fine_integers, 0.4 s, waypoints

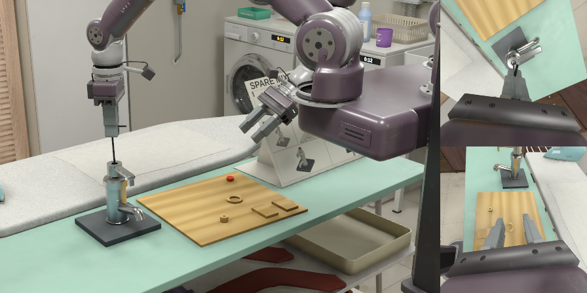R 443 66 1045, 16 76 -63, 97 0 25, 40. L 507 413 1101, 0 -1 -100, -76 64 0, 3. Base. Camera -834 1079 1621, 76 -55 -35, -58 -81 0
44254,6563,104494,-16702,-18664,-10402,4035,50712,41258,110128,13236,-28445,102,339,0,0,0

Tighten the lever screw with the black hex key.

44178,6508,104427,-16556,-18734,-10402,4035,50564,41281,110127,23877,-20343,118,0,0,1,1
